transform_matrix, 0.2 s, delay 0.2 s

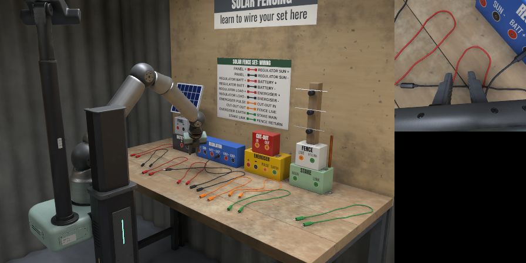R 111 -601 88, 43 -28 -86, -53 -85 1, 25. Base. Camera -1193 587 630, 71 -66 -24, -68 -73 -1
matrix: 0.733 -0.530 0.425 0.111 -0.453 -0.848 -0.276 -0.601 0.507 0.010 -0.862 0.088; gripper: 0.025
base: 0.000 0.000 0.000

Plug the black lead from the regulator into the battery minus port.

matrix: 0.831 0.273 0.484 0.152 0.234 -0.962 0.140 -0.529 0.504 -0.003 -0.864 0.076
